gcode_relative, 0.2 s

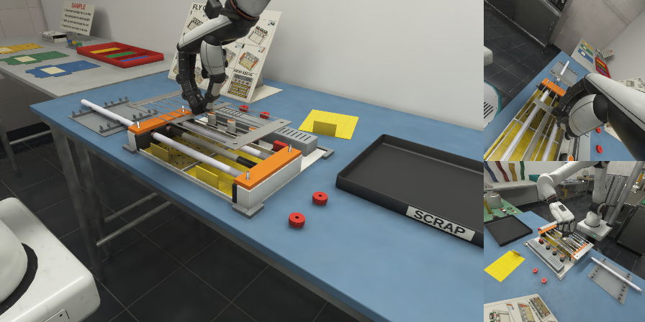R 538 29 130, -1 4 -100, 0 100 4, 11, tips 23 50 175, 34 83 177, 10 81 178, -15 61 80, -31 59 72. Base. Camera 69 -472 380, 67 55 -50, 64 -77 1

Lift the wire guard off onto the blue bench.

G91 G1 X20.0 Y40.8 Z0.0 A0.0 B0.0 C0.0 S0.0
